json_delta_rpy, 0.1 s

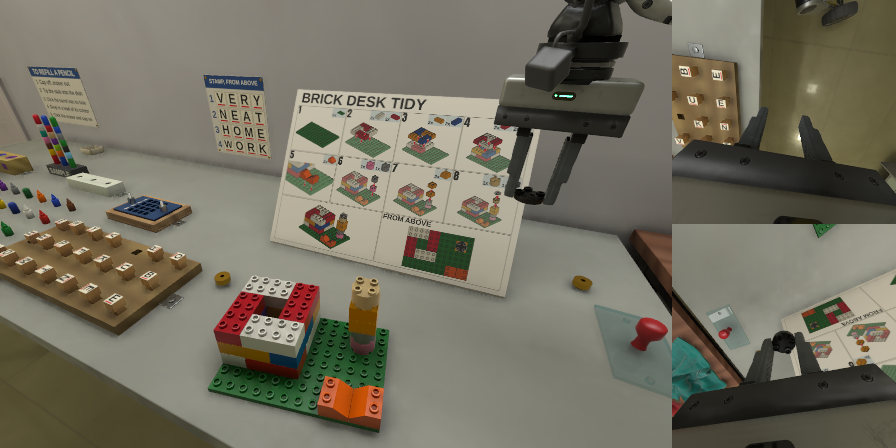R 468 -234 188, 1 -1 -100, 55 84 0, 30. L 340 379 122, 0 0 -100, -87 50 0, 44. Base. Head 0 30. Camera 130 0 335, 87 0 -50, 0 -100 0

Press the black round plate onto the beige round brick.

{"right": {"position": {"x": -7.7, "y": 20.1, "z": 0.0}, "rotation": {"roll": 0.3, "pitch": 0.4, "yaw": 5.4}, "grip": 0.18}}
